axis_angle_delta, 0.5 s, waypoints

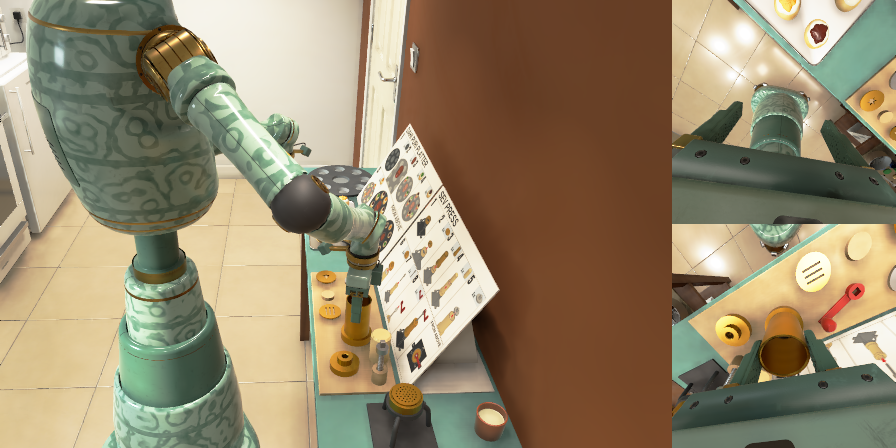R 326 -386 92, 0 0 -100, 66 75 0, 56. L 347 35 142, 0 0 -100, 0 -100 0, 110. Base. Camera -252 -1186 881, 46 73 -51, 86 -51 4

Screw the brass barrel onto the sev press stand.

right position: -0.3 -1.7 9.0; rotation: -0.01 -0.03 1.00 3.4; gripper: 4.6
left position: 0.0 0.0 0.0
base: 0.0 0.0 0.0
